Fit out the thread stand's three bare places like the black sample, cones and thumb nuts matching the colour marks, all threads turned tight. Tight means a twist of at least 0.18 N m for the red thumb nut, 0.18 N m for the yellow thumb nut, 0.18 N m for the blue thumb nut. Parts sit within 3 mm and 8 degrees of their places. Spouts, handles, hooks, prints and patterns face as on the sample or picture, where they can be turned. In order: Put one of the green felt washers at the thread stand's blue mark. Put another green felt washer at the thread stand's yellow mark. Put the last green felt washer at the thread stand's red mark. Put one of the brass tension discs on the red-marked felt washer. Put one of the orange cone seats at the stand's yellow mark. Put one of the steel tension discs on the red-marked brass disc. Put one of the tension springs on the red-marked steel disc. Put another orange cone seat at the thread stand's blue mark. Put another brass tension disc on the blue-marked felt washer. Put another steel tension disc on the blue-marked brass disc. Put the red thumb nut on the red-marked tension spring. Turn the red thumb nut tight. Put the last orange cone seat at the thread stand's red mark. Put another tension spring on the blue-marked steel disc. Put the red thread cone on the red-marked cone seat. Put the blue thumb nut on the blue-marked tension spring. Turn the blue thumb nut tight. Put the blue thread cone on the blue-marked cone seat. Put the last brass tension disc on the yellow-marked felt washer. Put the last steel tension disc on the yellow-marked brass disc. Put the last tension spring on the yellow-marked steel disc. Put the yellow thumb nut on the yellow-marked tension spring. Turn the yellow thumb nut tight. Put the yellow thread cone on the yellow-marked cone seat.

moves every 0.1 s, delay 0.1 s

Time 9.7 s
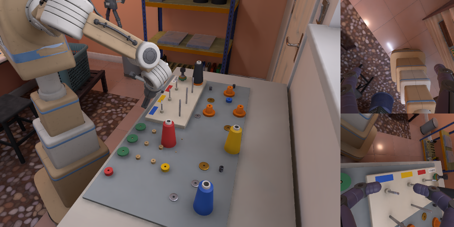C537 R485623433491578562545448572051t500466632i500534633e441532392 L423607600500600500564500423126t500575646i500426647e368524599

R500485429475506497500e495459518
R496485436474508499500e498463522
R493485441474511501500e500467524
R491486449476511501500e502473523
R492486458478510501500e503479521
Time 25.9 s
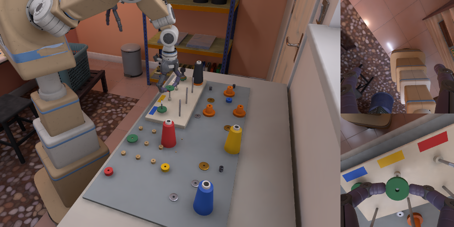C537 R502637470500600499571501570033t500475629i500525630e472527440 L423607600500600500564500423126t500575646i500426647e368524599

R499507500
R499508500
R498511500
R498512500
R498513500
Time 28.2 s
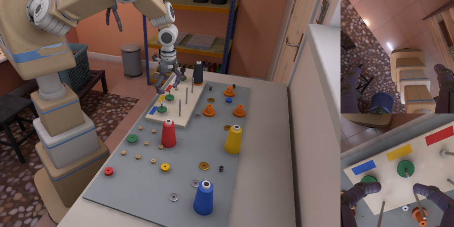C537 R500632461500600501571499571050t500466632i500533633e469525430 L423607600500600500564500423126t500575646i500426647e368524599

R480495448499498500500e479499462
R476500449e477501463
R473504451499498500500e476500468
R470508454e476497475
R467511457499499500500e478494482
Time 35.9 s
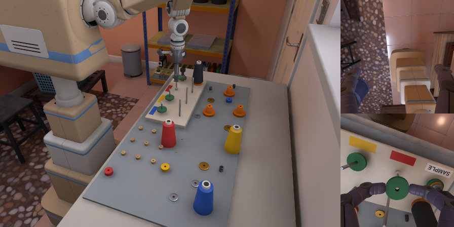C537 R510634492499600499507501600034t500475630i500525630e515527452 L392607605500600500593500464126t500575646i500426647e344524578

hold
R499500500
R499502500
R499503499
R499503499
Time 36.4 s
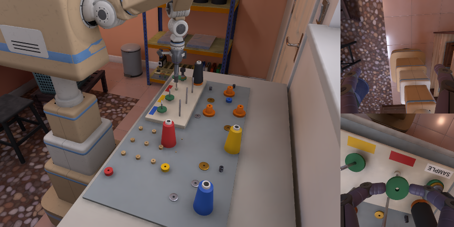C537 R510635492499600500507500600034t500475630i500525630e515527452 L392607605500600500593500464126t500575646i500426647e344524578

R499505499
R499506499
R498507499
R498508499
R499510499
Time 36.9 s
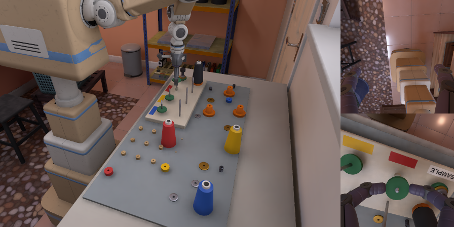C537 R510640492499600500507501600034t500475630i500525630e517532453 L392607605500600500593500464126t500575646i500426647e344524578

R499511499
R499512499
R499512499
R499509499
R498506499t500502499i500498500
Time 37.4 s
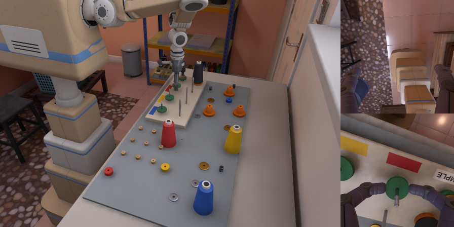C537 R510647492499600499507501600034t500475630i500525630e519539453 L392607605500600500593500464126t500575646i500426647e344524578

hold
R499499499
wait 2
Rt500501500i500499500
R499497499t500500501i500501500
R499496499t500498500i500502500
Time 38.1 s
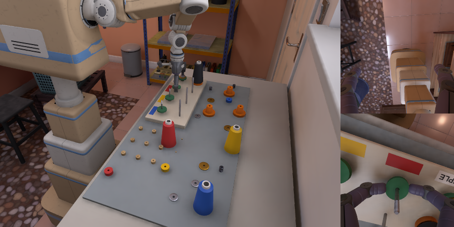C537 R510648492499600500507500600033t500475629i500525631e520540453 L392607605500600500593500464126t500575646i500426647e344524578

R499495499t500496500i500505500
R499489499t500493501i500507501
R499480498t500494501
R502469497501500499500
R508462495i500501500
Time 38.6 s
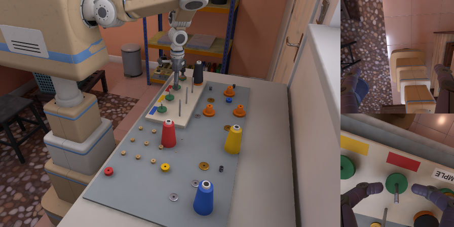C537 R510643492499600500507500600046t500469631i500531631e518535453 L392607605500600500593500464126t500575646i500426647e344524578

R520464490
R531470485
R539481483
R543492481e496494498
R545502481
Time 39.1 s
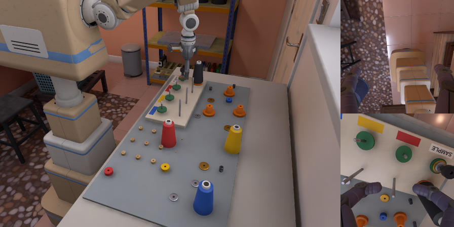C537 R523627486500600501507499600048t500467631i500532631e510520446 L392607605500600500593500464126t500575646i500426647e344524578

R542511481
R537521483
R532529485
R521534490
R510535494
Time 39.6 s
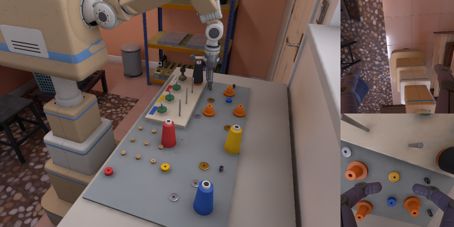C537 R547637476499600501507499600048t500467631i500532631e516532448 L392607605500600500593500464126t500575646i500426647e344524578

R503527497
R499517499
R497508500
hold
hold
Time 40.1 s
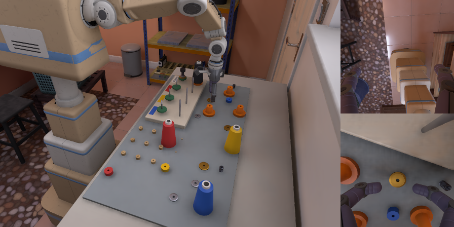C537 R549649475500600500507500600048t500467631i500532631e518539448 L392607605500600500593500464126t500575646i500426647e344524578

R499498499
R499499499
R499505499t500502500i500497499
R499511500
R498512499
R498509499i500499500
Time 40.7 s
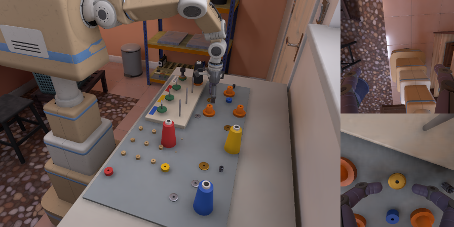C537 R549652476500600500507500600045t500468631i500530631e519542448 L392607605500600500593500464126t500575646i500426647e344524578

R498504499i500497499
R498500499i500497499
Ri500501500
Rt500501500
Rt500507500i500496501
hold
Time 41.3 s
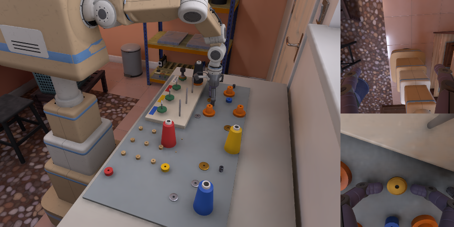C537 R549655476500600500507500600043t500469630i500529630e519545448 L392607605500600500593500464126t500575646i500426647e344524578

Ri500495500
Rt500503500i500495500
Ri500495500
Rt500502500i500495500
Rt500503500i500495500
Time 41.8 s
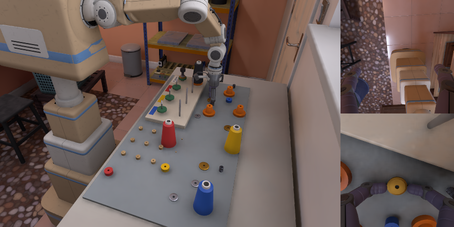C537 R549655476500600500507500600030t500476630i500523631e519545448 L392607605500600500593500464126t500575646i500426647e344524578

Rt500499499i500499499
Rt500501499i500496498
Rt500502498i500495497
Rt500504499i500494498
R498494499
R498490499
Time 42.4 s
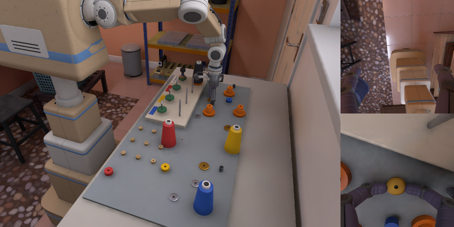C537 R549655476500600500507500600026t500477630i500520630e519545448 L392607605500600500593500464126t500575646i500426647e344524578

R498484499t500504499
R499478499t500505498i500494498
R499469499i500493497
R497461499t500506497i500491496
R490457502
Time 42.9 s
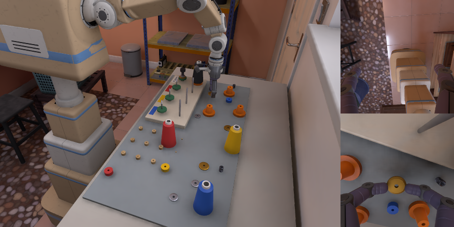C537 R549643476500600501507499600025t500477630i500520631e517537448 L392607605500600500593500464126t500575646i500426647e344524578

R483458505e487468501
R473464509
R464473513
R459483516
R456491517
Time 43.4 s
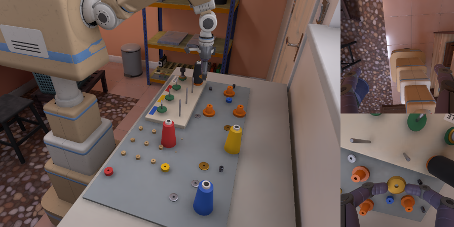C537 R536625481501600500507500600025t500477630i500520631e510520446 L392607605500600500593500464126t500575646i500426647e344524578

R455499517
R456504517500500501500
R461510514
R469514511
R479514507e510512513
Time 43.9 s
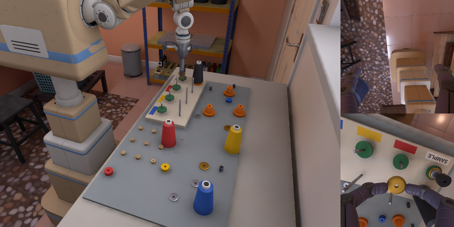C537 R514628490500600500507500600025t500477630i500520631e510520448 L392607605500600500593500464126t500575646i500426647e344524578

R489511503
R495506501
hold
hold
hold
hold
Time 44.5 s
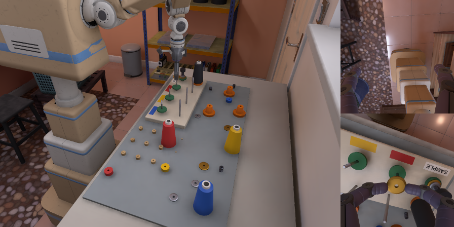C537 R510632492500600500507500600025t500477630i500520631e514524451 L392607605500600500593500464126t500575646i500426647e344524578

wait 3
R499500499
R499502500
R499503500
R499504499
R499508499
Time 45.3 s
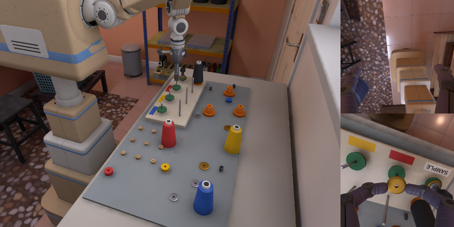C537 R510633492500600500507500600025t500477630i500520631e514526452 L392607605500600500593500464126t500575646i500426647e344524578

R499511499
R499515499
R499518499
R499516499
R499510499
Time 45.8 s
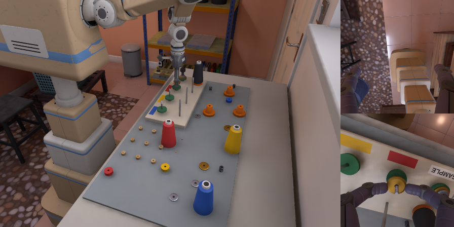C537 R510641492500600500507500600025t500477630i500520631e517533453 L392607605500600500593500464126t500575646i500426647e344524578

R499503499
hold
hold
Rt500503499i500495498
Rt500499500i500499500
R499497499t500498500i500502500
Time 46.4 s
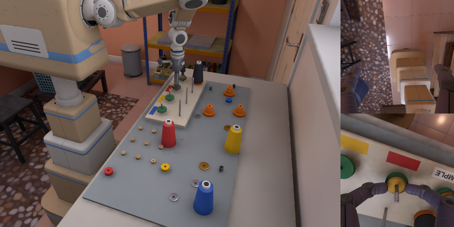C537 R510644492500600500507500600025t500477630i500520631e519536453 L392607605500600500593500464126t500575646i500426647e344524578

R499495499t500495500i500505500
R499488498t500493500i500509500
R500480497t500495500
R505471491
R511466483
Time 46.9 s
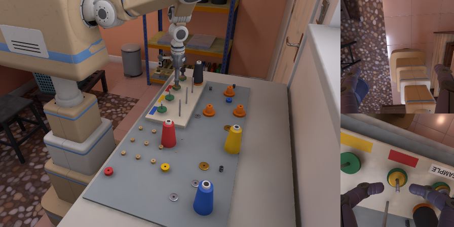C537 R511638491500600500507500600040t500471630i500527631e517531452 L392607605500600500593500464126t500575646i500426647e344524578

R519468474500499500500
R525475466
R529484463
R530491461499499500500
R531497460
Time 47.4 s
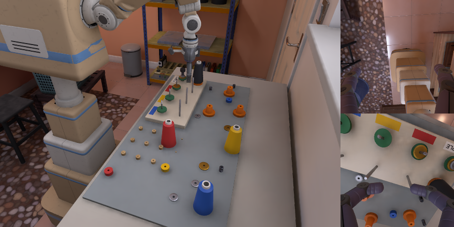C537 R526626473500600500506500600041t500470630i500528631e504515439 L392607605500600500593500464126t500575646i500426647e344524578

R531503460499499499500
R528512462
R526519464500499499500
R520525473
R514528481
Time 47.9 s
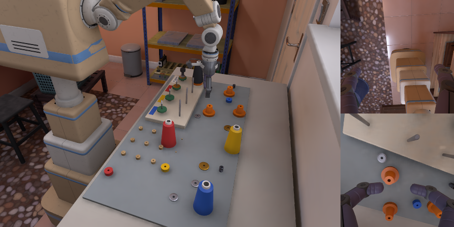C537 R540632455500600501504499600041t500470630i500528631e505519436 L392607605500600500593500464126t500575646i500426647e344524578

R507523490
R502516496
R499507499
R498501499
hold
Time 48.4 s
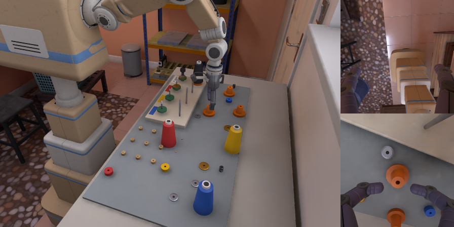C537 R543642451500600500504500600041t500470630i500528631e509528436 L392607605500600500593500464126t500575646i500426647e344524578

hold
R499507501t500501500
R498515501
R498515500
R498511500
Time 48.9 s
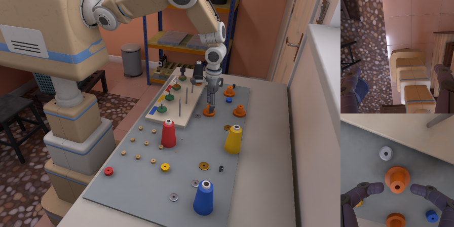C537 R543647451500600500504500600041t500471630i500528631e511530436 L392607605500600500593500464126t500575646i500426647e344524578

R499505500
hold
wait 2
Rt500505500i500495500
hold
Ri500495500
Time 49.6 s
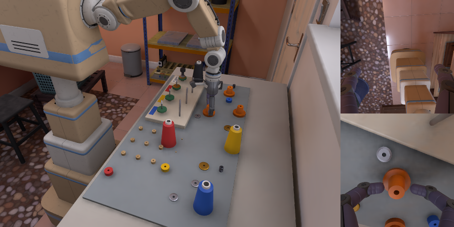C537 R543649451500600500504500600039t500472630i500528631e512533437 L392607605500600500593500464126t500575646i500426647e344524578

Rt500503500i500495500
R498499499i500495500
Rt500497500i500495500
Ri500495500
Ri500495500
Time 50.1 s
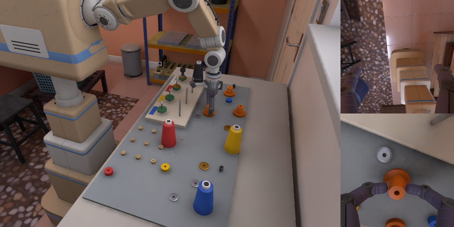C537 R543649451500600500504500600026t500477630i500520631e512533437 L392607605500600500593500464126t500575646i500426647e344524578

Ri500495500
Ri500495500
Ri500495500
Ri500495500
Rt500505499i500498498
